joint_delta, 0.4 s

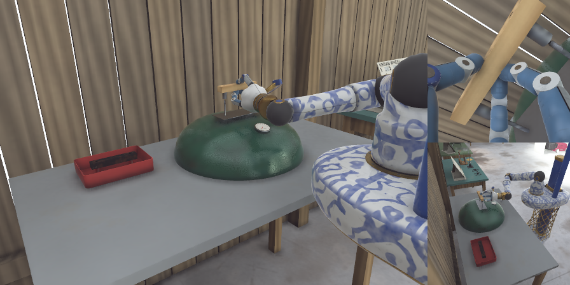R joints 58 103 74 125 -25 -82 95, 650 -16 229, 98 -20 6, 6 -4 -100, 12, tips 0 -26 147, 4 5 146, -8 5 144. Torso joints 562. Base. Camera -259 693 481, 78 -51 -36, -56 -83 -3

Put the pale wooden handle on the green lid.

R488487462484485489542488t500512496i492490494m507495495 B500500500
